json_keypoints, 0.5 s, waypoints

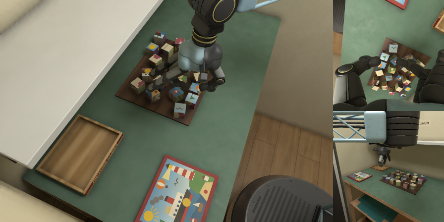R 661 45 175, 1 8 -100, 87 49 5, 37, tips 0 -31 158, 30 125 157, 0 29 160, -30 125 157. Camera 482 459 738, 29 -45 -84, -83 -56 1
{"arm": {"points": [660.0, 34.7, 294.6, 636.2, 30.6, 173.7, 685.3, 58.6, 176.3], "thumb": [0.0, -31.0, 157.9], "index": [30.3, 124.9, 156.6], "middle": [0.0, 28.9, 159.6], "ring": [-30.3, 124.9, 156.6]}}

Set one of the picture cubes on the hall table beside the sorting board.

{"arm": {"points": [701.8, -124.1, 248.7, 686.3, -87.4, 132.0, 741.6, -100.6, 134.4], "thumb": [0.0, -30.9, 158.1], "index": [30.3, 125.6, 156.8], "middle": [0.0, 28.4, 160.0], "ring": [-30.3, 125.6, 156.8]}}
